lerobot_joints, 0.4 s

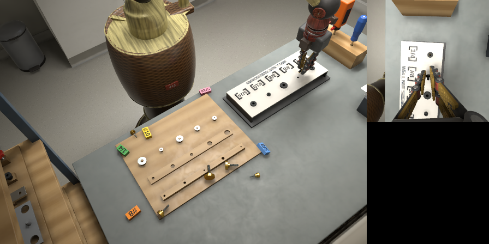R joints -39 30 17 91 12 42 108, 484 423 94, -9 11 -99, 97 21 -6, 12. Torso joints 256. Base. Camera 1026 -256 891, -55 19 -81, 45 89 -9
{"j1.pos": -39.3, "j2.pos": 30.5, "j3.pos": 16.6, "j4.pos": 91.0, "j5.pos": 12.1, "j6.pos": 42.2, "j7.pos": 108.1, "grip.pos": 9, "t1.pos": 256.4, "forward.pos": 0.0, "left.pos": 0.0, "turn_left.pos": 0.0}

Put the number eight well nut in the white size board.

{"j1.pos": -31.2, "j2.pos": 31.5, "j3.pos": 18.7, "j4.pos": 89.4, "j5.pos": 34.7, "j6.pos": 49.0, "j7.pos": 76.5, "grip.pos": 8, "t1.pos": 256.4, "forward.pos": 0.0, "left.pos": 0.1, "turn_left.pos": 0.0}
